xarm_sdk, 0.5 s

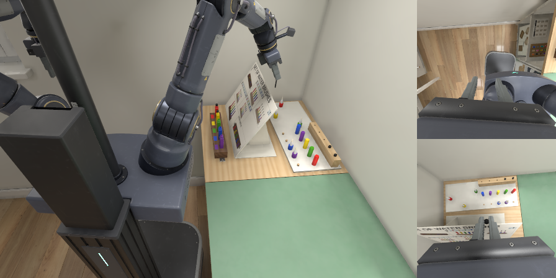R 408 -537 347, 7 -41 -91, -99 -16 -1, 10. L 236 235 422, 0 0 -100, 0 -100 0, 40. Base. Camera -495 -352 806, 74 8 -67, 9 -100 -2
right.set_servo_cartesian([407.9, -537.3, 346.5, -179.7, -24.7, -80.7])
right.set_gripper_position(75)
left.set_servo_cartesian([235.5, 235.0, 422.4, 179.8, 0.2, 0.0])
left.set_gripper_position(313)
base.move(0.0, 0.0, 0.0)

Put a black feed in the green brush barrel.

right.set_servo_cartesian([417.4, -409.1, 295.1, -179.7, -24.6, -79.2])
right.set_gripper_position(4)
left.set_servo_cartesian([235.4, 235.0, 422.4, 179.8, 0.2, 0.0])
base.move(0.1, 0.0, 0.0)
